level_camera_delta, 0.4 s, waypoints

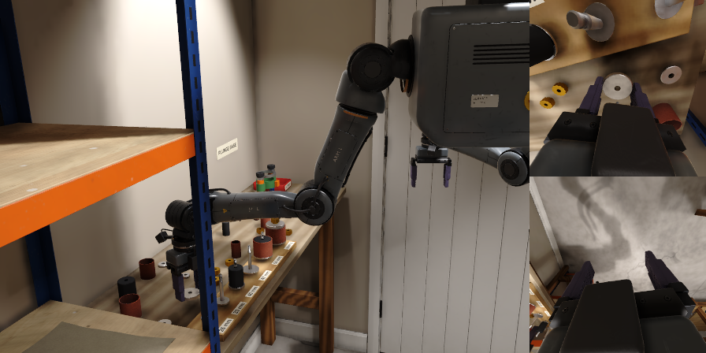R 533 487 1556, 0 100 0, 99 0 -13, 94. L -217 624 1129, 0 100 0, -72 0 -69, 51. Base. Camera 668, -1 27 96, 100 4 0

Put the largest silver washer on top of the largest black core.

R500499500 L540450550500518500491 B500500500
